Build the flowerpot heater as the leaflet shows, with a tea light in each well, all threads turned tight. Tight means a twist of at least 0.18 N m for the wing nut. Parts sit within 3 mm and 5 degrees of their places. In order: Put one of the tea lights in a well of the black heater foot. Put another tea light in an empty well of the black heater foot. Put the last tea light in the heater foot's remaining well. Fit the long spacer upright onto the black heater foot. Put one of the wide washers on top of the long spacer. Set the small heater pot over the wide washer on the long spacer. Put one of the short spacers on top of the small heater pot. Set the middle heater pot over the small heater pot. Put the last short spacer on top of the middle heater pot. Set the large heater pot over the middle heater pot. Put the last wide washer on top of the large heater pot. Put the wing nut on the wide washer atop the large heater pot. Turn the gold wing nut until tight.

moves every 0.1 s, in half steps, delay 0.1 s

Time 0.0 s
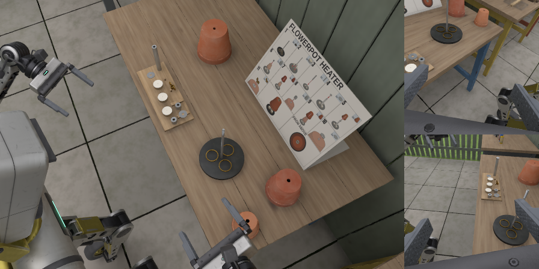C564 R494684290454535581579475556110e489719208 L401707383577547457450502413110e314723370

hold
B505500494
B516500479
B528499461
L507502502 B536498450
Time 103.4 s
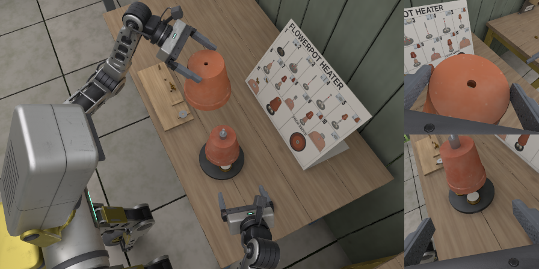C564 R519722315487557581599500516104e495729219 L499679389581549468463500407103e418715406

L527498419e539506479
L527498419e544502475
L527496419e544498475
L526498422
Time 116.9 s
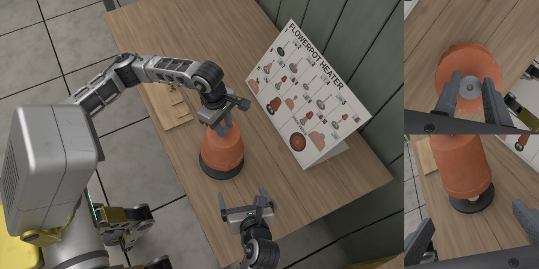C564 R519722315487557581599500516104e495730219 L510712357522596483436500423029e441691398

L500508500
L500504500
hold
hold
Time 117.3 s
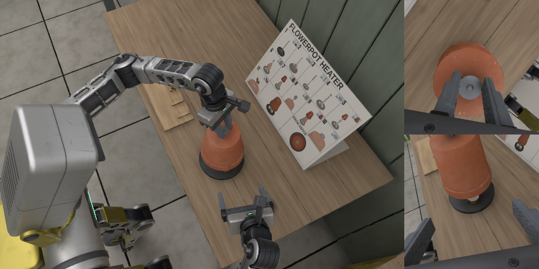C564 R519722315487557581599500516104e495730219 L510714357522596483436500423029e440691398

L500506500
L500512500
L500514500
L500512500
L500508500
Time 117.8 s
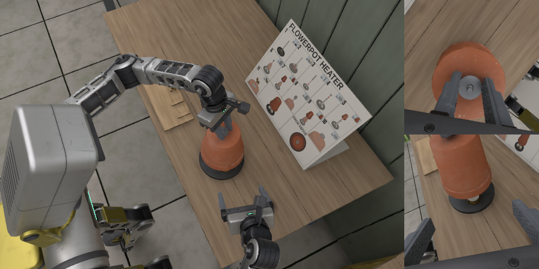C564 R519722315487557581599500516104e495730219 L510716357522596483436500423029e440693398

L500504500500500500513
hold
hold
hold
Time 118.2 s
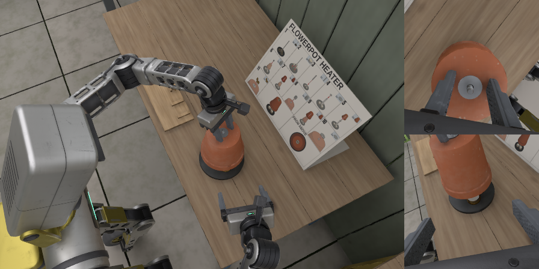C564 R519722315487557581599500516104e495730219 L510717357522596483436500423042e440693398

hold
L500502500
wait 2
Le497492503
Le494476507
Re500504504 Le489460511
Re501506504 Le487454511
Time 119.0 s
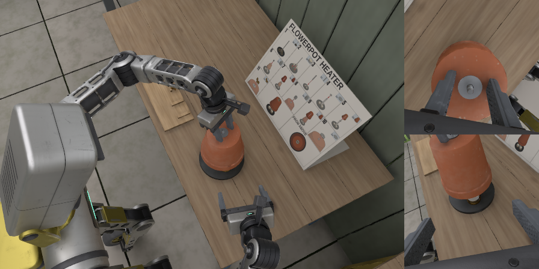C564 R519721315487557581599500516104e495729219 L510717357522596483436500423042e439691399

Le489452506
Le491452504
Le492456501
hold
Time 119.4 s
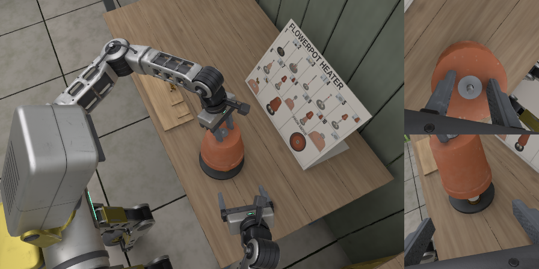C564 R519721315487557581599500516104e495730219 L510717357522596483436500423042e436680401

hold
hold
L483484513
L466468530
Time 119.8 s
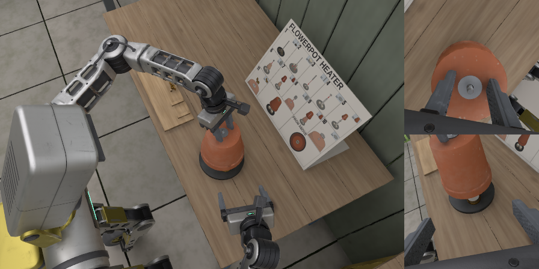C564 R519722315487557581599500516104e495730219 L510717357521596483436500423042e436677401

L448472549501492502500
L441490565501484504503e433496538
L447512569502476506500e439500531
L459532567501468508500
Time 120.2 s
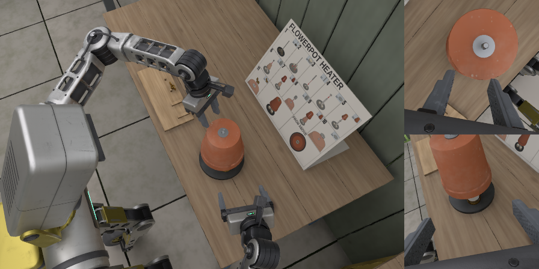C564 R519721315486557581599500517104e495730219 L499713369522596485443500418045e425676407

L464542565501464508500
L464542565503464507505
L463540565503464507500
L464540565503464507500
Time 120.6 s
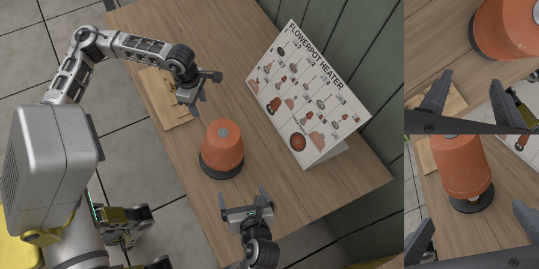C564 R519722315487557581599500516104e495730219 L490722384519598492467499406050e414679412

L464542565503464507500
L464542565501464508500
L464540565501464508500
L462540563501464508503
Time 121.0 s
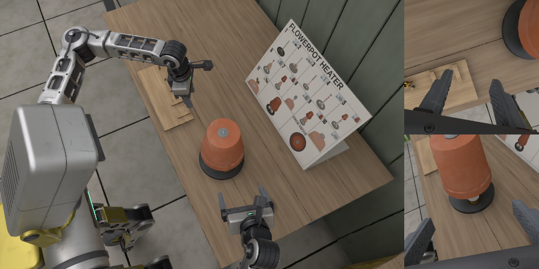C564 R519722315487557581599500516104e495730219 L482731398515599498495498400050e405682415

L462540563501464508500
L464540563499464509500e469506503
L464540563498464507500e477504502
L464540563498464507500
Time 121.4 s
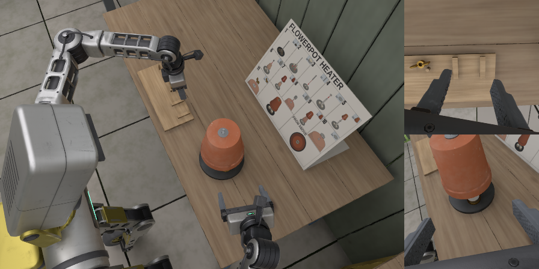C564 R519722315487557581599500516104e495730219 L474740412509600500522499403053e398685416

L464540563498464507500
L464540563498464507500
L466538558498466507500
L470534550498470507500
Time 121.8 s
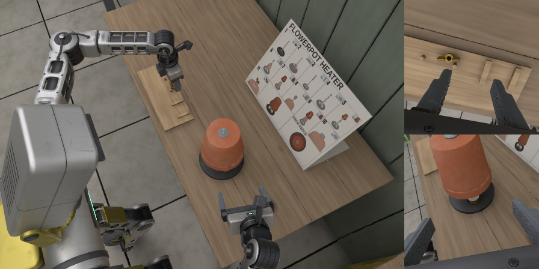C564 R519722315487557581599500516104e495730219 L466749426503600500548499412053e393687416

L479522536500480504500
L488512519501488502500
L495504508
hold
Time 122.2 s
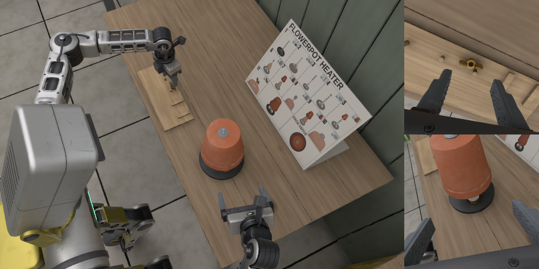C564 R519722315487557581599500516104e495730219 L462753433500600500560500420053e392689416

hold
hold
L505520502
L508540504
L505544502
